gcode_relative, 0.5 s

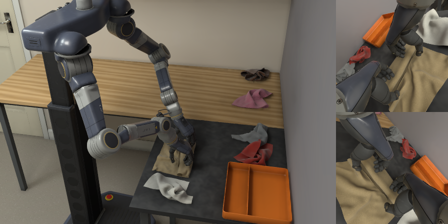R 417 -23 37, -13 -2 -99, 87 47 -13, 40, tips 15 19 124, 21 74 125, 4 74 125, -13 75 122, -28 77 109. L 398 86 36, -13 0 -99, -93 33 12, 40, tips 15 -20 124, 21 -75 125, 4 -75 125, -12 -75 122, -28 -77 109. Base. Camera 761 -1295 1129, -25 81 -54, 96 29 -1

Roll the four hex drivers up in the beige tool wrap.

T1 G91 G1 X-0.9 Y-0.6 Z-1.5 A0.0 B0.0 C0.0 S41.0
T1 M100 (index) 1.0 0.5 -0.2
T2 G91 G1 X-0.9 Y0.5 Z-0.7 A0.0 B0.0 C0.0 S39.6
